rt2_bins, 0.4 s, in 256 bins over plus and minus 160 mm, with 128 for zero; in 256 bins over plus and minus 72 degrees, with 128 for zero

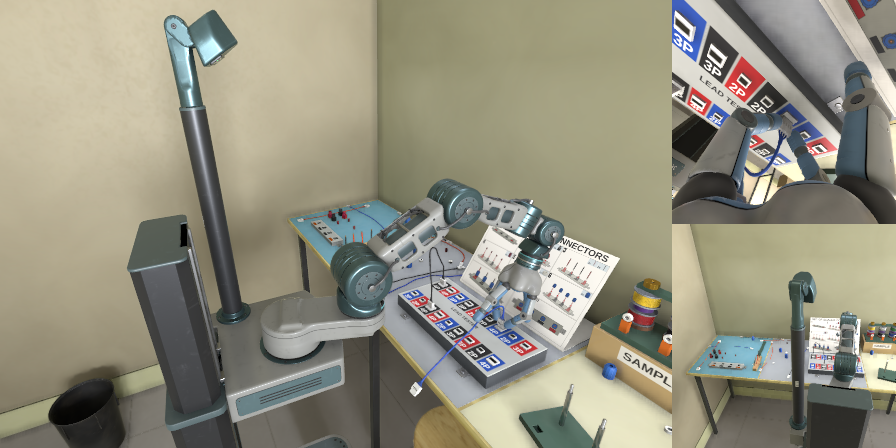R 621 -87 74, -36 -2 -93, 6 -100 0, 16, tips 0 -17 158, 104 0 153, 0 18 159, -104 0 152. Base. Camera -63 -686 731, 31 86 -40, 93 -36 -5

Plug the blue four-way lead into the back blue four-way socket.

0 127 129 119 128 128 128 255 128 139 120 122 128 131 128 113 114 131 128 129 128 128 128
